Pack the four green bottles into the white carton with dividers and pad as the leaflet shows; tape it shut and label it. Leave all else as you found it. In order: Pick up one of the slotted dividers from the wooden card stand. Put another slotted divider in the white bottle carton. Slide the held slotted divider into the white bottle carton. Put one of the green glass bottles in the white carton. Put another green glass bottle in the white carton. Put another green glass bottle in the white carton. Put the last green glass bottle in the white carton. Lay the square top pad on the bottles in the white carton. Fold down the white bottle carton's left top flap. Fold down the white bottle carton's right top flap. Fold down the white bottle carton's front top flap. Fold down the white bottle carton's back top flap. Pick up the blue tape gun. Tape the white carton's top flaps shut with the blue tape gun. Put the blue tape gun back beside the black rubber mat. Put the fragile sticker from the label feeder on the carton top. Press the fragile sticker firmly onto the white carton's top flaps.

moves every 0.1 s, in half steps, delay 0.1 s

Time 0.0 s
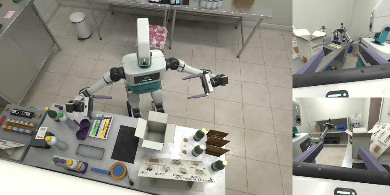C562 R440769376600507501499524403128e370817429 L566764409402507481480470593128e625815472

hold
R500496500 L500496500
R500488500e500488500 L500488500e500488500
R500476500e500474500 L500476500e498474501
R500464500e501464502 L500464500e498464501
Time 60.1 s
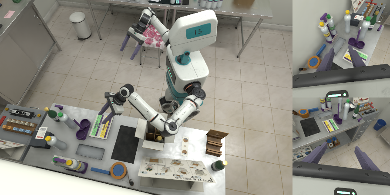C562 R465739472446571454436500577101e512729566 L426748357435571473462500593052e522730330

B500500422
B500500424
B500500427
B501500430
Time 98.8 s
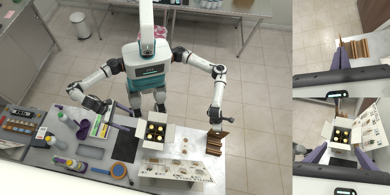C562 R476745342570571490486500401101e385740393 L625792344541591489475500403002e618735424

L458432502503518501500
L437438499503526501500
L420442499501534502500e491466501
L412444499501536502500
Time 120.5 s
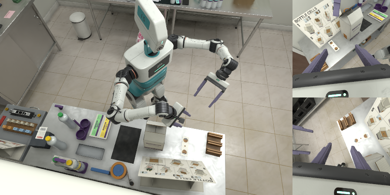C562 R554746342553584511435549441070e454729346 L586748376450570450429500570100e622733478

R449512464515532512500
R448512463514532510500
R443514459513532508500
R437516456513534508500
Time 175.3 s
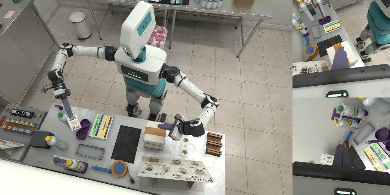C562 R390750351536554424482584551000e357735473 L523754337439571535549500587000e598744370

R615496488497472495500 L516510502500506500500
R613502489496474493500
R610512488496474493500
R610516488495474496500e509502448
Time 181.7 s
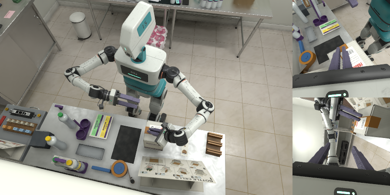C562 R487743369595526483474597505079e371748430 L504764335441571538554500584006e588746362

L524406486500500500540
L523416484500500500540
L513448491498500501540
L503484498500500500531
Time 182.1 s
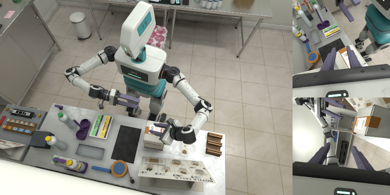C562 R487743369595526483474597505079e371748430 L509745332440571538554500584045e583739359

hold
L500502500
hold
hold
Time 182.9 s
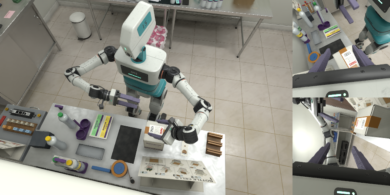C562 R487743369595526483474596505079e371748430 L510744332441571538554500584080e582739359

hold
hold
hold
hold
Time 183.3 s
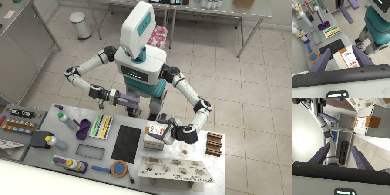C562 R487743369595526483474596505079e371748430 L510744332441571538554500584080e582739359

done
